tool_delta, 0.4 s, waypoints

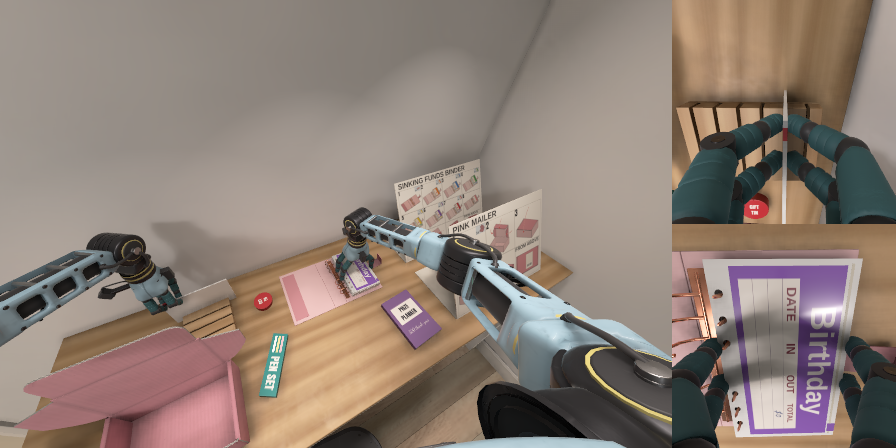R 67 658 482, 1 100 0, 91 0 42, 100, tips 19 -58 132, 19 58 133, -19 58 133, -19 -58 133. L -450 574 304, 0 100 0, -49 0 87, 0, tips 18 8 130, 19 -6 131, -19 -6 131, -19 8 131. Base. Camera 1484, 0 68 73, 100 0 0

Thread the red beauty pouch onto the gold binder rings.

R500500501499500499499t500499500i500502500m500502500r500499500 L500501481t500489495i500518490m500519490r500483491 B500500500
